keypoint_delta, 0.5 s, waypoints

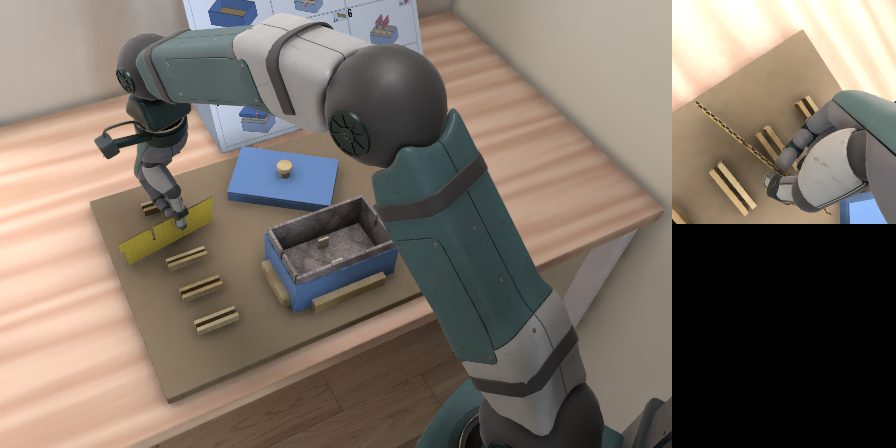R -175 722 606, 38 80 -46, -51 60 61, 0, tips 15 41 122, 19 52 108, 6 43 75. Base. Camera 777, 5 76 65, 100 -6 0

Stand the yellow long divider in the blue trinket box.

R513431499500498496495503502t500505498i500499500m500500500 B500500500
